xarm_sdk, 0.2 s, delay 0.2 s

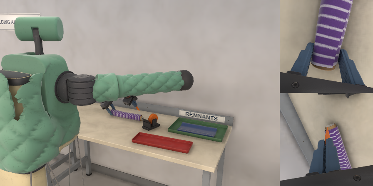R 770 -116 175, 64 -9 -77, -76 11 -64, 2. L 881 170 31, 35 -34 -87, -93 -1 -37, 44. Base. Camera -793 -1036 799, 84 47 -28, 49 -87 -1
right.set_servo_cartesian([769.8, -115.6, 174.6, -139.9, 0.0, -98.2])
right.set_gripper_position(12)
left.set_servo_cartesian([881.3, 169.6, 30.8, -157.1, -19.0, -97.0])
left.set_gripper_position(338)
base.move(0.0, 0.0, 0.0)

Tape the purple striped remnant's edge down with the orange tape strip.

right.set_servo_cartesian([807.7, -27.0, 170.4, -136.3, -0.1, -90.8])
right.set_gripper_position(25)
left.set_servo_cartesian([881.0, 169.8, 30.7, -157.1, -18.9, -97.0])
left.set_gripper_position(316)
